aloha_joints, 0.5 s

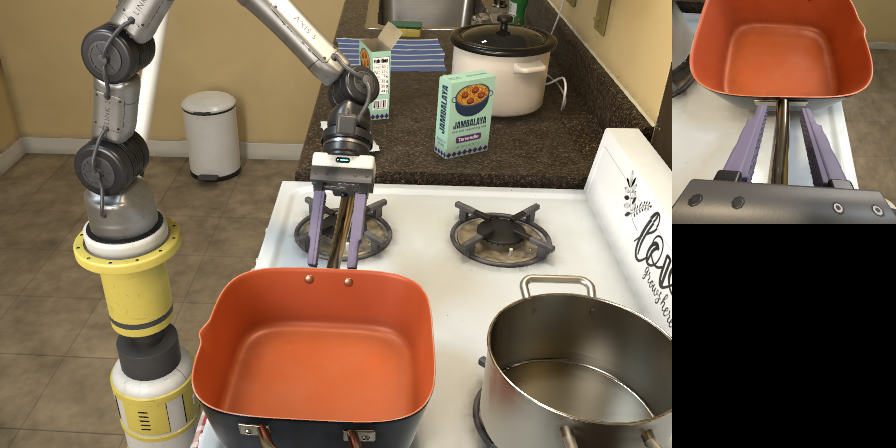R joints 8 14 16 105 -59 60 -55, 369 -228 115, -6 -74 -67, -100 8 1, 39. Camera 431 -945 595, -7 86 -51, 100 8 -1
[0.132, 0.243, 0.278, 1.833, -1.027, 1.052, -0.959, 0.48]

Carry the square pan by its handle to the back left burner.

[0.160, 0.264, 0.302, 1.833, -1.066, 1.011, -0.924, 0.48]
